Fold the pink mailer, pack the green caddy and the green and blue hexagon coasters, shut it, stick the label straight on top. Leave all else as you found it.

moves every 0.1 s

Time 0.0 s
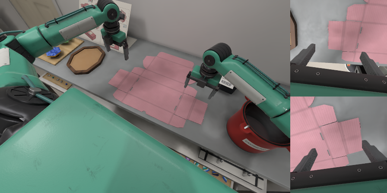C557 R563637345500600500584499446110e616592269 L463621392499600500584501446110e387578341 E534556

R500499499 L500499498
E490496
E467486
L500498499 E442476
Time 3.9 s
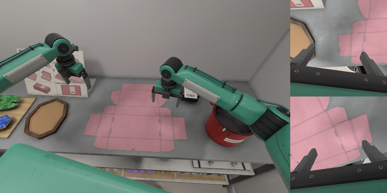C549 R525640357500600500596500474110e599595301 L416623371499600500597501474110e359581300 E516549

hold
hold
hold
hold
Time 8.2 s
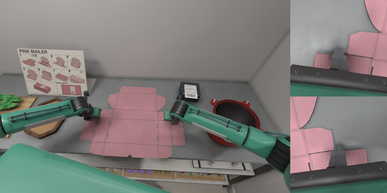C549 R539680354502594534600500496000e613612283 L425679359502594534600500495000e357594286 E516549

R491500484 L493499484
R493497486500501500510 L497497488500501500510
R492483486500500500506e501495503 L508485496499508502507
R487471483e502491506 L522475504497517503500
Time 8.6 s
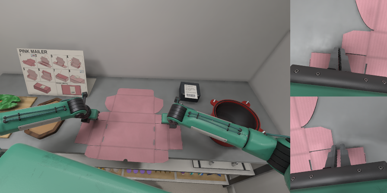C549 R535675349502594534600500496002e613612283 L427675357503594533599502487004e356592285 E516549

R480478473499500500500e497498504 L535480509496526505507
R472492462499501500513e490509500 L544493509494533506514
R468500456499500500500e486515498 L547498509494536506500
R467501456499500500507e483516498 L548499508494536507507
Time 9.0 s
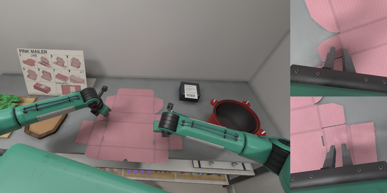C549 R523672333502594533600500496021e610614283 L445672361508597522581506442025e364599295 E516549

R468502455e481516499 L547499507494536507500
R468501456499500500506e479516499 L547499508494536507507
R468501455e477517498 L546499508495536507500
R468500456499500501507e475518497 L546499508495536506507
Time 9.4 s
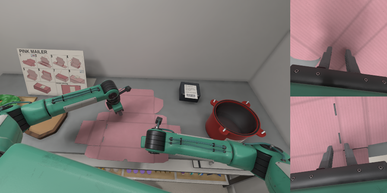C549 R509672314502595532600500496034e601622282 L464672365506599509539506408039e381607310 E516549

R467501455e472518497 L546499507494536506500
R468501455499500500506e469518497 L543501507495534507500
R468501455e467518495 L530507505497524505500
R470501459e468517494 L516514502498513502500
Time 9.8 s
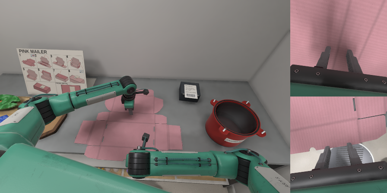C549 R495673295501595531600500496040e588629280 L479675368500600500498501400039e398610322 E516549

R481500474e480510496 L505517500499505501500
R493500490e494503498 L502516499
L501509500
L501503500
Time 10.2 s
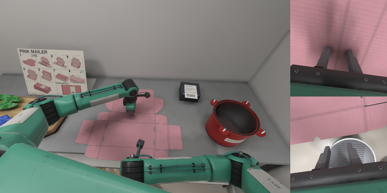C549 R492673291502595531600500496040e583632279 L480680369500600500496500400039e402612323 E516549

hold
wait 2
R501499499
R500509501
R499526505501501500500
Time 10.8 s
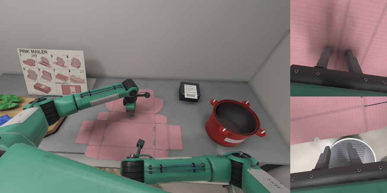C549 R492675292501595531600500496040e583632279 L480680369500600500496500400039e402612323 E516549

R498536508502501500500e499506494
R498535510503501500500e499504496
R499523512
R501506513
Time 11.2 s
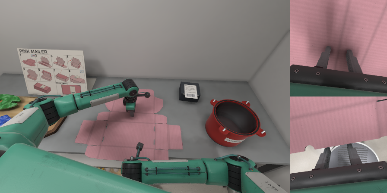C549 R491688296502594534600500494040e582634277 L480679369500600500496500400039e402612323 E516549

R501485511
R501465509
R501452510e500485517
R502448513e499482520
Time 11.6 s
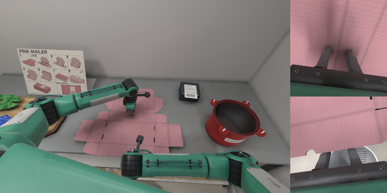C549 R491677300502594534600500495040e582631281 L480679370500600500496500400038e402612323 E516549

R502448518e498481520 L500503497
R502450522e497481520
R503452527e497480520
R503455531e498476522
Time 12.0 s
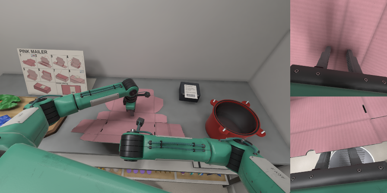C549 R492656309502594534600500495041e581623289 L480679369500600500496500400038e402612323 E516549

R503458534e501464529
R503461537e504453533
R504464541e505452529
R504468543e503463520
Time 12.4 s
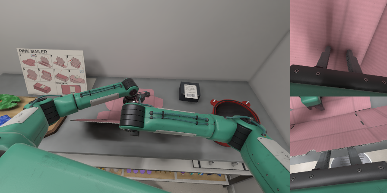C549 R493640325502594534600500494040e582605301 L480679369500600500496500400039e402612322 E516549

R502483523
R499506486
R498523462
R498532455
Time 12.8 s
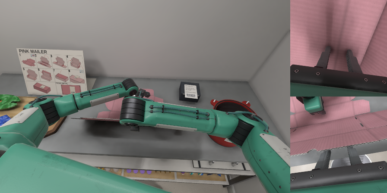C549 R493640324502594534600500494040e582605301 L480679369500600500496500400039e402612322 E516549

R498537459e501523485
R498540463e501522485
R498542465e500523484 L499492495500498500500
R498541463499500500500e499524483 L496473491500495500500
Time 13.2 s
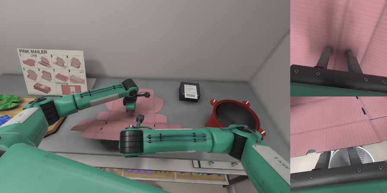C549 R492657307502594534600500494040e582615294 L480679368500600500497500400039e401612322 E516549

R498538460498500500500 L492462488500487500500
R498536458497500501500 L488468483498476501500
R498528467 L485479481497469501503
R499513484499500500500 L485484482498466501500
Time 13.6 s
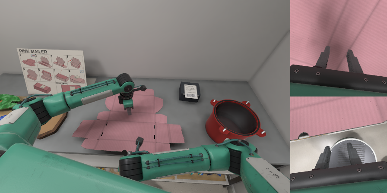C549 R491672292502595531600500494040e581625287 L475666362500600498527498404042e394609320 E516549

R500503496 L485487482498466501508
L486491483498467501500
L488495482498467502516
L489498482498467502500
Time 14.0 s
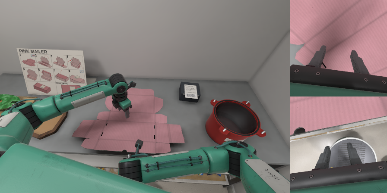C549 R491673291502595531600500494040e581626286 L469662355500600495570497429066e388610314 E516549

L490501483498467502522
L491504483498467502500
L492506483498467503523
L492507483498467503500
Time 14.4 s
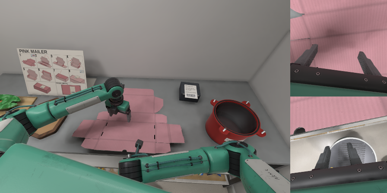C549 R491673291502595531600500494040e581626286 L465664348499600493596498471109e385613308 E516549

R501499499 L494505487499474502500
L497502493e496500496
L500500498500497500500
hold
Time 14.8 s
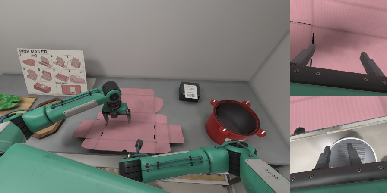C549 R491673291502595531600500494040e581626286 L463665345500600492600500494110e383614306 E516549

hold
L501515496
L501530494
L500531494
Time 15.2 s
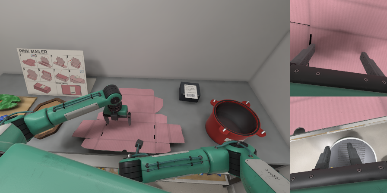C549 R491673291502595531600500494040e581626286 L463672344500600491600500494110e383616304 E516549

L500523496
L500519496
L501516496
L500511496
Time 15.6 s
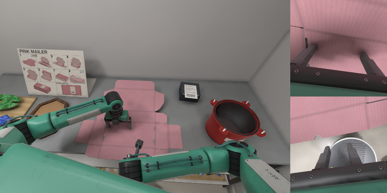C549 R491673291502595531600500494040e581626287 L463679343499600492600500494110e384619303 E516549

hold
hold
hold
hold
hold
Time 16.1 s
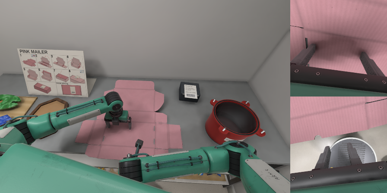C549 R491673292502595531600500494040e581626287 L463679344499600493600500494110e384619303 E516549

R501516504501500500500e502501499
R501533509502500500500e503504496
R502538512502500500500e503505494
R502532513502500500500e502504495
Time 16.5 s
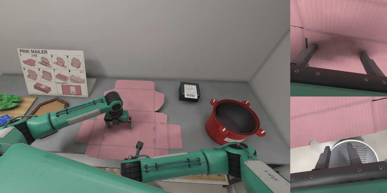C549 R491684295502594533600500494040e582627285 L463679344499600493600500494110e384619303 E516549

R502518514
R502503514
R501489510
R501480505
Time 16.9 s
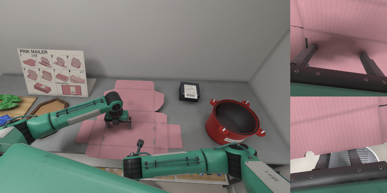C549 R492688300502594534600500494040e582627286 L463679344499600493600500495110e384619303 E516549

R500475506
R500475507e502490510
R500475509e502488511
R501475511
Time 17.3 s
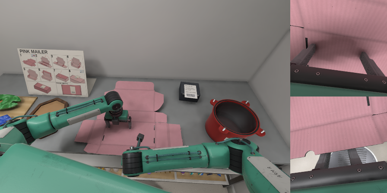C549 R492678302502594534600499494040e583623289 L463679344499600493600500495110e384618303 E516549

R501476512
R501477513
R501479516499500501500
R501482519497500501500
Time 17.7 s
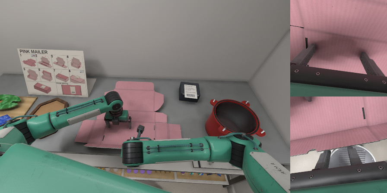C549 R492670307502594533600500495040e583619292 L463679344499600493600500495110e384619303 E516549

R501489523496500501500
R502494526496500501500e502489508
R502500529499501500500
R502506529502501500500
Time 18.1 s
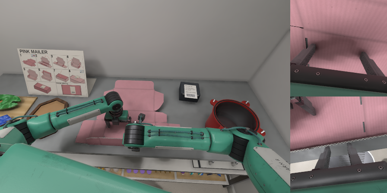C549 R492668318502596528600500495040e584615295 L463679344499600493600500495110e384619303 E516549

R502511523504500500500
R502514518504500500500
R502516510503501500500
R502516504
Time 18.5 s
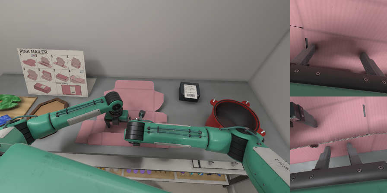C549 R492672325501595532600501495040e583616295 L463679344499600493600500495110e384619303 E516549

R502514501
R502510498
R501497489496500499500e501498502
R501483479494500499500e502495503
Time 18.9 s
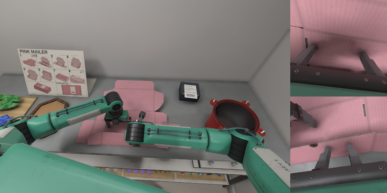C549 R493672324501595532600501494040e584616295 L463679344499600493600500495110e384619303 E516549

R503472470494499500500e505495502
R508469468494497500509e510494501
R520476479494486498500e523486503
R531485495494474496511e535476504
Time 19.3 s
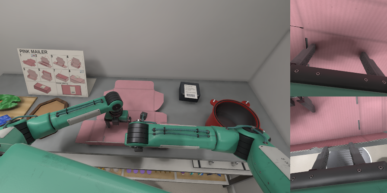C549 R497661313500597524600499503049e589612296 L463679344499600493600500495110e384619303 E516549

R536493505495468495500e541471502
R536496509495466496510e539470500
R536498510495465496500e537470498
R536499511495465496510
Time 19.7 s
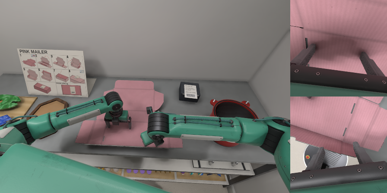C549 R512659316496599516586495551069e606600296 L463679344499600493600500495110e383619302 E516549

R536499512496466496500
R536499512496466496510
R537499511496465495500
R537500511496466495509
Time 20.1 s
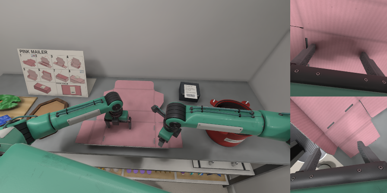C549 R529659322496600506544496590098e620587293 L463679344499600493600500495110e383619302 E516549

R536505513495466496500
R535513515496469496500
R526527517497479497500e503499498
R515540515499489498500e494511501
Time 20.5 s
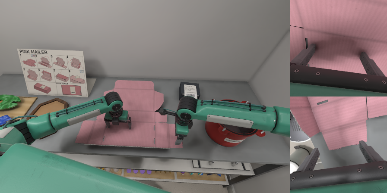C549 R541665328499600500509500600098e623585291 L463679344499600493600500495110e383619302 E516549

R506539510500496499500
R502531505
R500525502
R500521500
